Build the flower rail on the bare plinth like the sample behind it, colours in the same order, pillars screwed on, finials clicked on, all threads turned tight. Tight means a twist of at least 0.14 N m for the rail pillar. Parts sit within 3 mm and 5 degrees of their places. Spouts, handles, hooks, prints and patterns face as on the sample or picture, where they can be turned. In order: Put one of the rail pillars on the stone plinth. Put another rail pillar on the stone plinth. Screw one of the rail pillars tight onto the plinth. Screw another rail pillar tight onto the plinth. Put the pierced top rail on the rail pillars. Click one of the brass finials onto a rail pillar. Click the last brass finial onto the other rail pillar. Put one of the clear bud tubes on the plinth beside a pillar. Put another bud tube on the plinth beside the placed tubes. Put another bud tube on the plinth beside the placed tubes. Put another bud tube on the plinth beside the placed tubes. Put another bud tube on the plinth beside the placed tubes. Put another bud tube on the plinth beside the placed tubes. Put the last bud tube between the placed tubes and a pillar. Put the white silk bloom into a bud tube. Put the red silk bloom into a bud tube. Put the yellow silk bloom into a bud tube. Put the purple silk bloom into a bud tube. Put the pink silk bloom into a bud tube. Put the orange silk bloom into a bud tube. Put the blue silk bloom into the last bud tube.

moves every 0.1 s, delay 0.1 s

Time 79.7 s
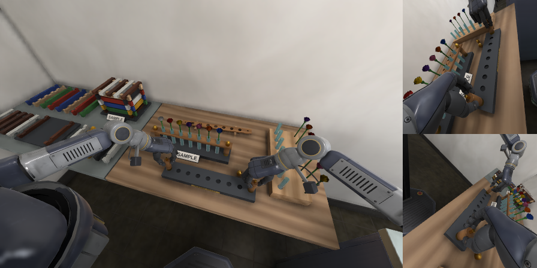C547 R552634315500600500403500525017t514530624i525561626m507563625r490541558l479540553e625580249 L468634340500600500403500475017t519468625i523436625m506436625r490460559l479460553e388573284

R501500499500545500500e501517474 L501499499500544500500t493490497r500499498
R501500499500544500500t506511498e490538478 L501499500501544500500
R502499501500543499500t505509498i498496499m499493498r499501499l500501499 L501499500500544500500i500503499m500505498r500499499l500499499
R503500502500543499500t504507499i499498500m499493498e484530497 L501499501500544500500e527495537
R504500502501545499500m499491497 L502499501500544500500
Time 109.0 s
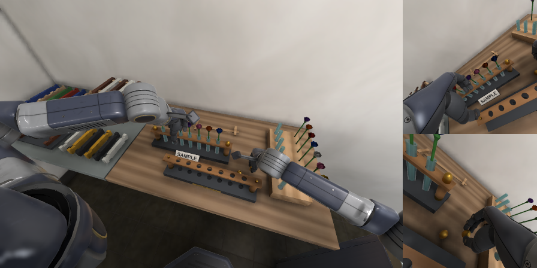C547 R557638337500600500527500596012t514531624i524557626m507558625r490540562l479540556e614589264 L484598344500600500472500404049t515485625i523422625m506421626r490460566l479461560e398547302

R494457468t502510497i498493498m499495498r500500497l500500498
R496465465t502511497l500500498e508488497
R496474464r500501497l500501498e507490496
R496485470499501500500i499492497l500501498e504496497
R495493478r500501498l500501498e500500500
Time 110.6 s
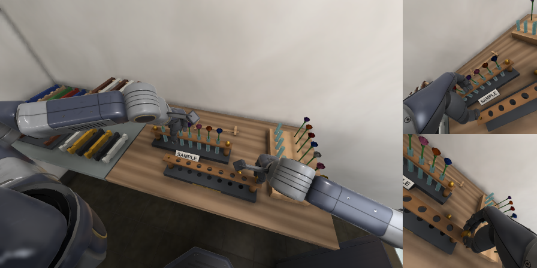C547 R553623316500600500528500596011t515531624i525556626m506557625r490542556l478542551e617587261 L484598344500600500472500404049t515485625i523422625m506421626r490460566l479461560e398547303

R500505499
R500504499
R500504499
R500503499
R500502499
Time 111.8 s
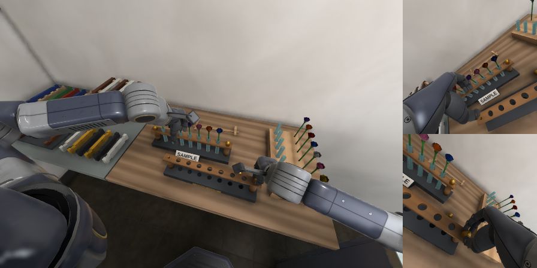C547 R553626316500600500528500596011t515531624i524556625m506557625r490543556l478542551e617588260 L484598344500600500472500404049t515485625i523422625m506421626r490460566l479461560e398547303

R500503499t506537482i495480490m499485492
R500505499t506537482i494480490m499484492r500501499
R501507499
R502509499l500501499
R502511500i493480490m504489494
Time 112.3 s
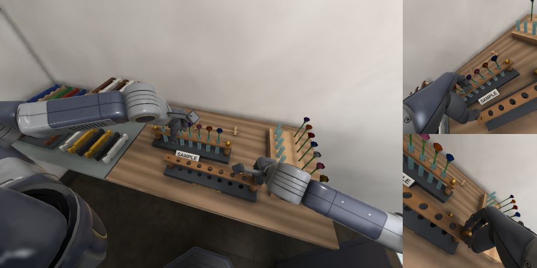C547 R553626316500600501528499596005t514534623i526554625m501553623r490543556l478541551e617588260 L484598344500600500472500404049t515485625i523422625m506421626r490460566l479461560e399547303

R501512501t506535483i494483493m504488493
R501514501
Re500501499
R498515502
hold
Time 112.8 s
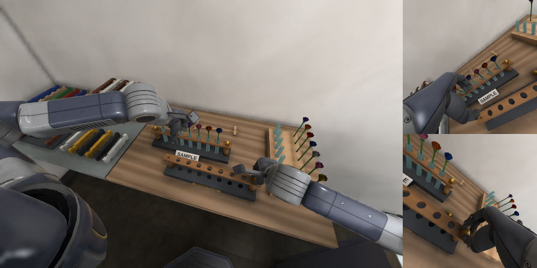C546 R553627317500600502528498596006t518534623i530554625m506555624r490543556l478542551e617588260 L484598345500600500472500404049t515485625i523422625m506421626r490460566l479461560e398547304

hold
hold
R497509502t501533485i490484493m499487493
R497504502t500526490i491488495m499491496r500500499
R496501502t499518494i492490496m498494497
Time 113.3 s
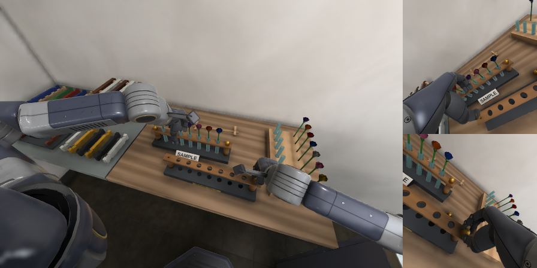C546 R554627316501600501528499596008t519533624i529557626m508555624r490543556l478542551e617588260 L484598344500600500472500404049t515485625i523422625m506421626r490460566l479461560e398547304

R496498502t498514496i494490496m498496499
R497496502t499511497i496491496m500498499
R498496501t500509498i497492498m501499500
R498495500t500508498i498494498m501500500
R498494500t500507498m500501500r500500501l501499501
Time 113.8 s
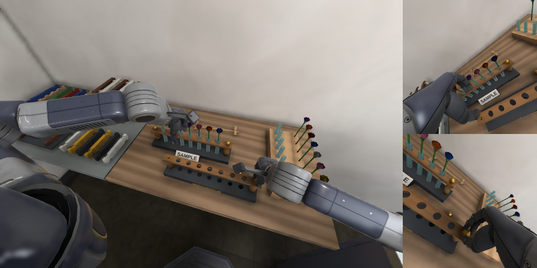C547 R553626316500600499528501596011t516531624i525558627m506555624r490543555l478542550e617587260 L484598344500600500472500404049t515485625i523422625m506421626r490460566l479461560e398547303

Rt500506498i499495498r500499502l501499502
Rt500506499i499497499m500499499r500499503l501499503
Rt500505499i500498500m500498499r500499503
Rl500499502
Rt500504499r500499502l500499502
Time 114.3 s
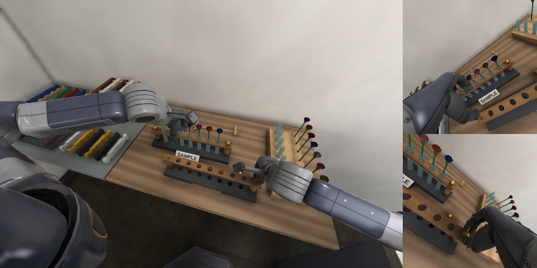C547 R553624316500600500528500596010t516531624i525556626m506556625r490541560l478540554e617587260 L484598344500600500472500404049t515485625i523422625m506421626r490460566l479461560e398547303

hold
Rt500503499i499499499m500499499
R500499499t500501500i500499500m500499500r500500499l500500499
R500498499t500499500i500501500m500501500
R500498499t500498500i500502500m500502500
R500496499t500496500i500504500m500504500 L501500498t500496500i500504501m500505500
R500489499t500493500i500511500m500509501r500500502l500500501 L508503495500498500500t500495500
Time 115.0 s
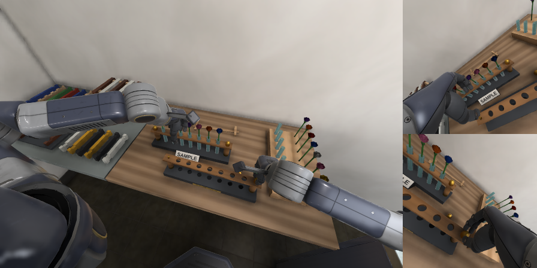C547 R553624316500600500528500596013t515530624i524558626m506558625r490541560l478540554e617587260 L484598344500600500472500404049t515485625i523422625m506421626r490460566l479461560e398547303

R501482498t500492500i500513500m500511501r500499503 L517506492500496500500t500495500i500505500m500506500
R509482496t500496500i499509499m500509500r500498503l500500502e508490496 L528511490500493500500t500495500i500506500m500506500
R520485492r500499503e514490483 L536515490500489500500t500496500
R532487487l501500502e518493466 L541517491500486500500t500499500i500501500m500501500
R540487483r500500502e521494452 L542518492501484501500t500494499i500503499m500503499r500500499l500500499
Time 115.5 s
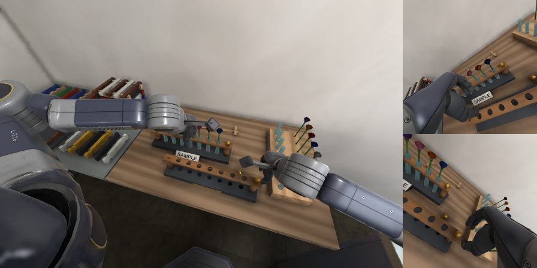C547 R559615314500600500528500596033t515523624i524570625m506570625r490539564l478540556e623582253 L497603340500600500486500401033t515478625i523430626m506430626r490460566l479461560e418547319

R544486480r500500502l500500502e519494442 L541519493501483501500t500498500i500501500m500501500r499500500l501500500
R546485479l500500502e514494438 L539519495500482500500l501500500
R547484480r500501501 L536519496500482499500
R546483480 L535519497500483499500
R546482480 L535520498500483500500e556516503
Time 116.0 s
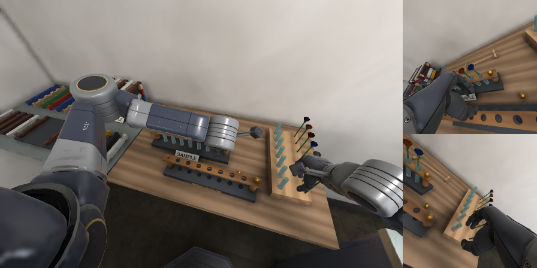C547 R580608305500600500528500596033t515523624i524570625m506570625r490540566l478540559e628580227 L516613338500600500515500401030t515476625i523431626m506431626r490460566l479461559e445552330

R545483480l500499501 L536522498500483500500e554514499
R541484482 L537524497501483500500
R535486484 L537526497501484500500
R526490488e494495479 L531528497500486500500
R518493492e496496487 L524527497500489499500
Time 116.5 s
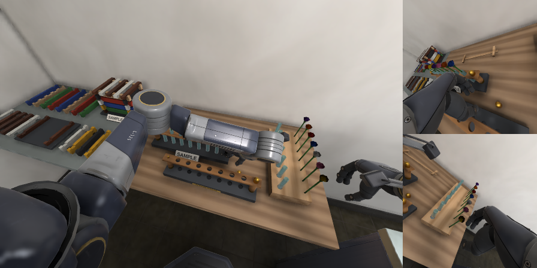C547 R605599295500600500528500596033t515523624i524570625m506570625r490540566l478539560e623578200 L538627337499600500548500412030t515476625i523431626m506431626r490460566l479461559e478564327

R508496496 L514522498500493499500
R501498498 L506517499
L501509499500499499500
hold
hold
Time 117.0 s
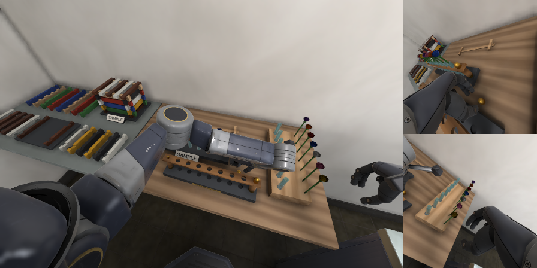C547 R609598293500600500528500596033t515523624i524570625m506570625r490540566l478539560e623578199 L544637336500600500556500417030t515476625i523431626m506431626r490460566l479461559e484569324

hold
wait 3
R498499500 L498499500
hold
L498499500
hold
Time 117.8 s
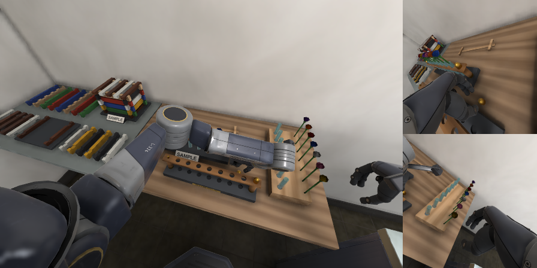C547 R609598293500600500528500596033t515523624i524570625m506570625r490540566l478539560e623578199 L544637336500600500556500417030t515476625i523431626m506431626r490460566l479461559e484569324

hold
L499505500501500500500
L499510500
L499516500
L499520501e503508497
L499520501e504507497
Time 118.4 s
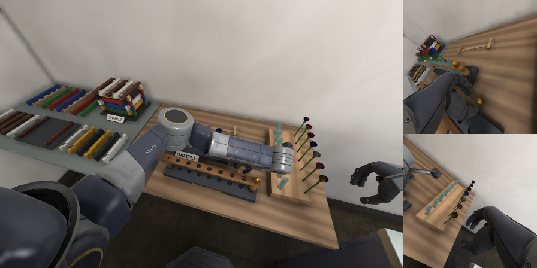C547 R609598293500600500528500596033t515523624i524570625m506570625r490540566l478539560e623578199 L544642337500600500556500417030t515476625i523431626m506431626r490460566l479461559e485573323

L498517500t500495500i500505500m500505500
L499512499t500494500i500506500m500506500
L499508499t500494500i500506500m500506500
L499504499t500495500i500507500m500506500
Lt500495500i500506500m500506500
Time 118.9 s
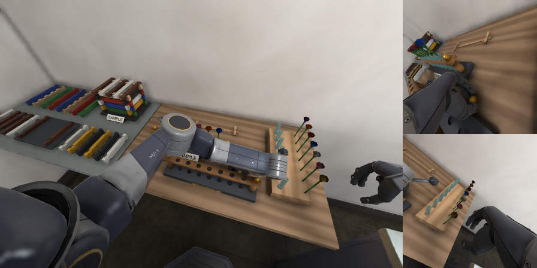C547 R609598293500600500528500596033t515523624i524570625m506570625r490540566l478539560e623578199 L544650337500600500556500417018t515470625i523437626m506437626r490460566l479461559e485575322

Lt500501500i500507500m500506500
Lt500498499i500503499m500501499
Lt501492498i499504498m500502498r500500499l500500499
Lt501486496i499504498m500503498r500500497l500500498
L499498499t501485496i499506498m500505498l500500497
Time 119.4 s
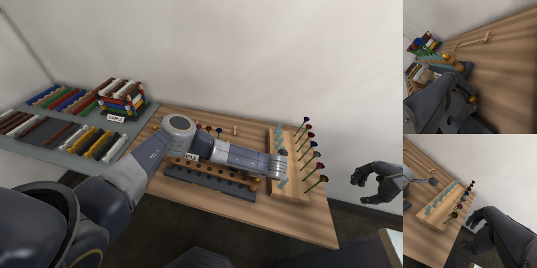C547 R609598293500600500528500596033t515523624i524570625m506570625r490540566l478539560e623578199 L544650337500600500556500417013t515470625i524442626m506441625r490460566l479461559e485575322

L498489500500501500500t501487496r500500497
L498478501500502500500i499507498r500500497l501499497
L495467504500505500500e491481508
L490459506500507500500r500500497l501499498e483475511
L481456506500510500500r500499497l500500498e473474513
